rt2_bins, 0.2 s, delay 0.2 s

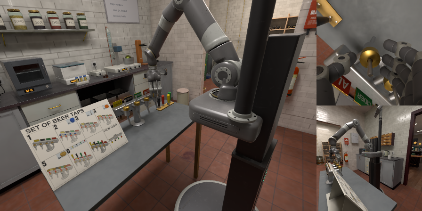R 590 -39 1014, 1 0 -100, -82 58 -1, 49, tips 0 -37 176, 30 35 178, 0 35 178, -30 35 178. Base. Camera -190 668 1392, 66 -62 -42, -70 -71 -6

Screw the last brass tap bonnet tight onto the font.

0 128 128 128 128 128 128 219 128 132 128 128 124 128 128 129 128 128 124 128 128 128 128
